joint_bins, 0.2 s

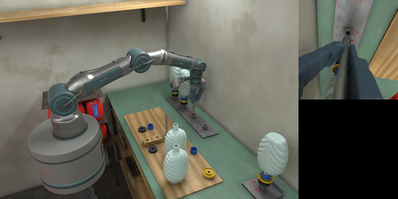R joints -4 68 44 7 68 -84, 788 76 143, 0 11 -99, -100 9 1, 13. Torso joints 249. Base. Camera 103 -1009 867, 29 82 -49, 93 -36 -5

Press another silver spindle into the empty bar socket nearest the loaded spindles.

129 128 129 130 126 126 1 128 128 128 128
